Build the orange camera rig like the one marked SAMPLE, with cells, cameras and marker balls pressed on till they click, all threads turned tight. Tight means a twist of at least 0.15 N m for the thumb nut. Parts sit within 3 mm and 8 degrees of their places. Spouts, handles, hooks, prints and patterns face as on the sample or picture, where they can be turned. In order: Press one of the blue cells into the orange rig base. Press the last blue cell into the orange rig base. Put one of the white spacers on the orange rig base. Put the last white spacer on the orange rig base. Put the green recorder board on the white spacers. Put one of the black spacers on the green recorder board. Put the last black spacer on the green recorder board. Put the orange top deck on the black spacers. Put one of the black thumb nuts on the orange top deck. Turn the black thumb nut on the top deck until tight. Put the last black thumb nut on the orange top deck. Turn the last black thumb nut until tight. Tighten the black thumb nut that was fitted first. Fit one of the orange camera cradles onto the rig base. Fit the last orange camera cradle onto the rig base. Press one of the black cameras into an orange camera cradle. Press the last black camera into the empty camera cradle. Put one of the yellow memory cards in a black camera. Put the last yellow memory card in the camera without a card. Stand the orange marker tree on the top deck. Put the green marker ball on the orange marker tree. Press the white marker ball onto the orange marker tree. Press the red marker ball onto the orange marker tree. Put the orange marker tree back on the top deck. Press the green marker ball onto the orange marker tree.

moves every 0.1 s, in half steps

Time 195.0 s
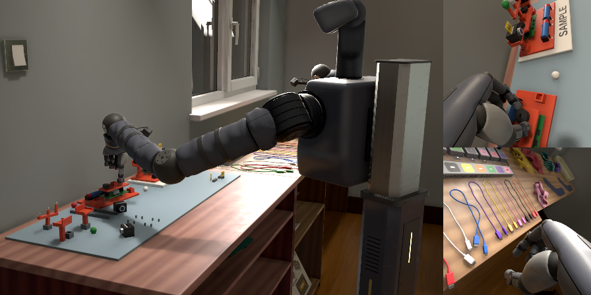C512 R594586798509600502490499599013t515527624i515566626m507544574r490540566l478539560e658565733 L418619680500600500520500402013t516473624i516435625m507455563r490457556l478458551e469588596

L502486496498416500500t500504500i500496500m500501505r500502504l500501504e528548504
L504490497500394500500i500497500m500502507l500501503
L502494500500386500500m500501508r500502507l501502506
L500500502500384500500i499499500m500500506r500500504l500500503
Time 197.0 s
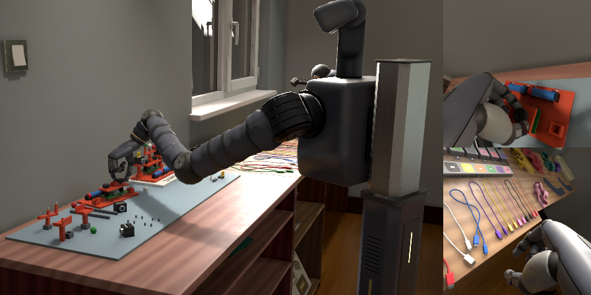C512 R594586798509600502490499599013t515527624i515566626m507544574r490540566l478539560e658565733 L419620680500600500598500517009t515470625i515435626m506457574r490460566l479461560e480595616

L502500496500608500500t501491497i502512496m500500498r500500498l500499498e476520406
L500500498500614500500t501485495i503520493m500500497r500500497l501500497
L500500500500614500500t501484495i504521493l501499497
L502500500502614498500t501483494m500500497r500500497l501499497
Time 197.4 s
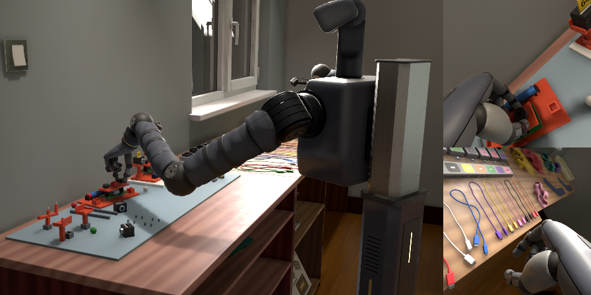C512 R593586797509600502490499599013t515527624i515566626m507544574r490540566l478539560e658564733 L419620680500600498580499441007t515469624i515437625m506456572r490460564l479461557e475597599

L500500500502612498500m500500497r500500497
L500500502502606498500m500500497r500500497l500500498e474458499
L500498502502574500500m500500497r500500497l500500498
L500498502502532500500
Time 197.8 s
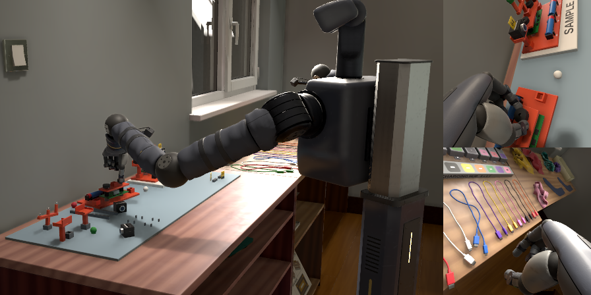C512 R594586797509600502490499599013t515527624i515566626m507544574r490540566l478539560e658565733 L418620680500600499522499402007t515469624i517438625m506456568r490460560l479460554e470590597

Li501517494m500500497r500499497l500499498
hold
Lt503483495i502515495
Lt501492498i501507498r500501500
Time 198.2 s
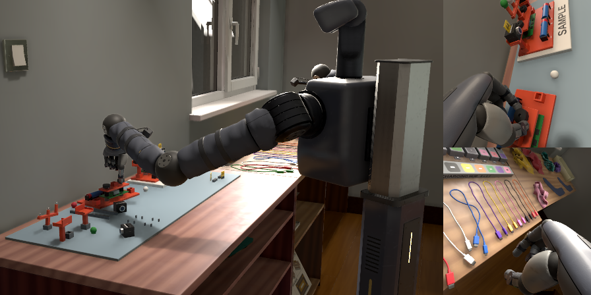C512 R594586797509600502490499599013t515527624i515566626m507544574r490540566l478539560e658565733 L419620680500600500519500402008t515470624i516438625m506456566r490459558l479459552e470590598

L500498500t500501500i501500500m500500501r500501501l500501501
L500494500t500502500i501498500
L500492500500498500500t500503500i501497500r500500501
L502486498500468500500t500503500i500496500m500500501e512522502
L502484496500422500500t500504500i499495500m500500502r500500502l500500502e529548508
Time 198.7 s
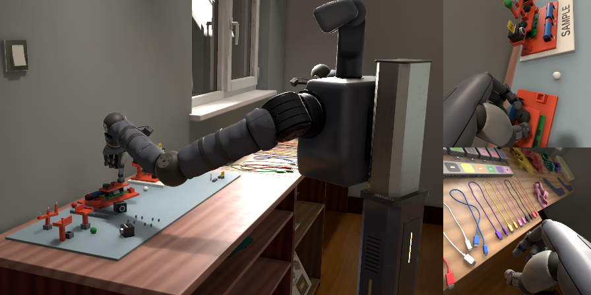C512 R594586798509600502490499599013t515527624i515566626m507544574r490540566l478539560e658565733 L418619680500600500522500402012t515473624i517435625m506456566r491460559l478460553e471591598

L504490497500394500500t500503500m500500505r500500503l500500503e534550515
L502494498500386500500m500500506r500500503l500500503e528534530
L500498502500384500500i499499500m500500502l500500503
L500502502498384500500m500500502r500500502
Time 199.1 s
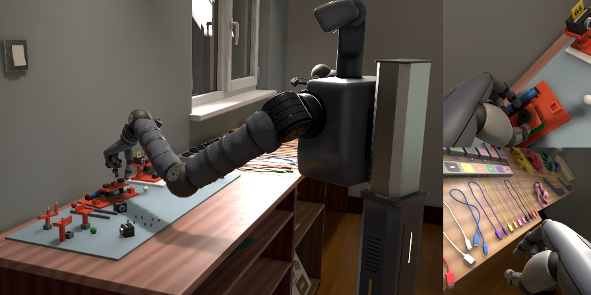C512 R594586797509600502490499599013t515527624i515566626m507544574r490540566l478539560e658565733 L419617680501600500588499453018t514476624i516431625m506456572r491460562l478460557e477599604

L500502502498384500500m500500502r500500502
L500506502498386502500l501500501
L500510500498418502500r499500503l501501502
L500516500498464502500m500500501r500500502l500500501
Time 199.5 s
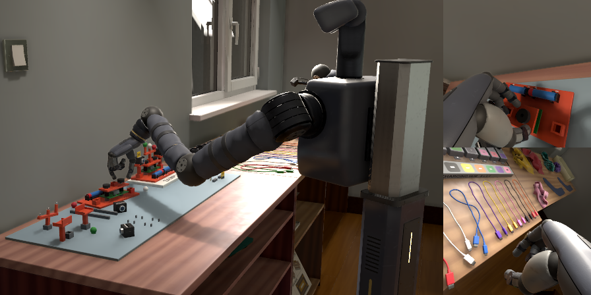C512 R594586798509600502490499599013t515527624i515566626m507544574r490540566l478539560e658565733 L419618680500600501597499525018t514476624i515430625m506457574r490460564l479460558e482595620

L498516498l500501501
hold
hold
hold
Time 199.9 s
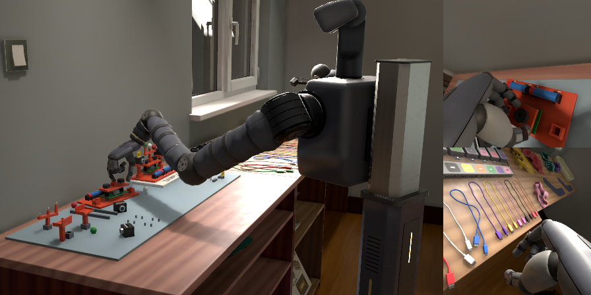C512 R593586797509600502490499599013t515527624i515566626m507544574r490540566l478539560e658565733 L419620680500600500596500529018t514476624i515430625m506457574r491460566l479461559e483596621

Lt501495500i500505500
L502500500
Li500505500
L502500500500506500500t500496500i500505500
